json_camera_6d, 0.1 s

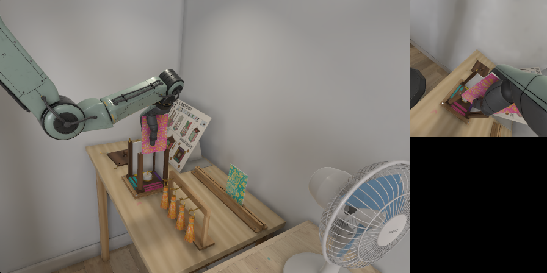R -208 17 1016, -2 96 28, -61 -24 76, 0, tips 20 46 148, 27 65 150, 5 65 149, -16 63 145. Base. Camera 660, 10 -92 -39
{"arm": {"position": [-0.208, 0.017, 1.016], "rotation": [-0.793, 0.157, -0.588, -0.609, -0.236, 0.757], "gripper": 0.000, "thumb": [0.020, 0.046, 0.148], "index": [0.027, 0.065, 0.150], "middle": [0.005, 0.065, 0.149], "ring": [-0.016, 0.063, 0.145]}, "base": [0.000, 0.000, 0.000]}

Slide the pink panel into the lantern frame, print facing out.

{"arm": {"position": [-0.209, 0.026, 1.019], "rotation": [-0.793, 0.157, -0.588, -0.609, -0.236, 0.757], "gripper": 0.000, "thumb": [0.021, 0.052, 0.146], "index": [0.026, 0.060, 0.148], "middle": [0.005, 0.064, 0.149], "ring": [-0.016, 0.062, 0.145]}, "base": [0.000, 0.000, 0.000]}
